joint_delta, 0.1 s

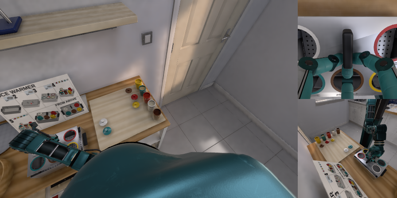R joints -46 31 92 5 -79 165, 455 377 966, 13 -1 -99, -51 -86 -6, 7, tips 0 -14 151, 12 7 152, -6 4 150. Torso joints 722. Base. Camera 95 -32 1606, 52 -26 -82, -45 -89 0

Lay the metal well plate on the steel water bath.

R502500503502499499511t502526482i469476471m519490487 B500500500
